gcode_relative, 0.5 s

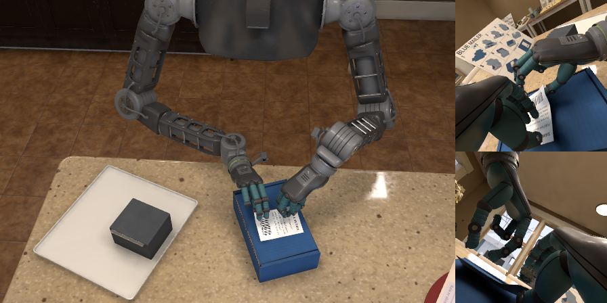R 489 31 120, 80 27 -53, 50 16 85, 41, tips 15 16 125, 24 72 125, 6 72 125, -10 41 66. L 462 110 122, 4 -5 -100, -60 80 -7, 20, tips 15 -29 124, 24 -64 126, 6 -64 125, -10 -40 66. Base. Camera 1222 31 1150, -67 -7 -74, -8 100 -2

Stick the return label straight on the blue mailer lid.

T1 G91 G1 X-4.0 Y-1.9 Z-9.2 A0.0 B0.0 C0.0 S19.8
T1 M100 (thumb) 1.0 16.1 -3.2
T1 M100 (index) -0.9 -0.3 -0.9
T1 M100 (middle) 0.0 1.0 -1.9
T1 M100 (ring) 0.0 0.0 -1.9
T2 G91 G1 X4.0 Y-6.5 Z-8.6 A0.0 B0.0 C0.0 S21.0
